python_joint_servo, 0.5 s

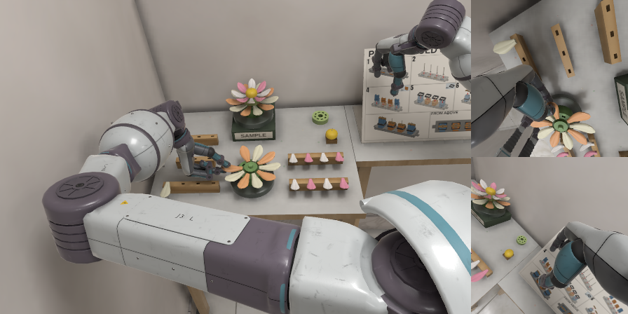R joints 61 37 -35 119 35 -101 45, 681 -164 249, 0 0 -100, 100 0 0, 46, tips 22 12 153, 22 103 155, 8 54 93. L joints 100 59 -105 82 -67 72 -78, 681 344 74, -16 -83 -53, 8 -54 84, 0, tips 21 -45 153, 25 -69 154, 9 -56 78. Torso joints 526. Base. Camera -100 410 928, 68 -10 -72, -25 -96 -11
right.servo_j([1.071, 0.638, -0.611, 2.078, 0.616, -1.767, 0.784])
right.gripper.move(0.046)
right.move_thumb(0.022, 0.012, 0.153)
right.move_index(0.022, 0.103, 0.155)
right.move_middle(0.008, 0.054, 0.093)
left.servo_j([1.743, 1.026, -1.837, 1.436, -1.168, 1.258, -1.358])
left.gripper.move(0.000)
left.move_thumb(0.021, -0.045, 0.153)
left.move_index(0.025, -0.069, 0.154)
left.move_middle(0.009, -0.056, 0.078)
torso.move(0.526)
base.move(0.000, 0.000, 0.000)

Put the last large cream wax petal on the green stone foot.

right.move_thumb(0.022, 0.013, 0.153)
right.move_index(0.022, 0.104, 0.155)
left.gripper.move(0.006)
left.move_thumb(0.022, -0.039, 0.154)
left.move_index(0.024, -0.076, 0.154)
left.move_middle(0.009, -0.055, 0.089)
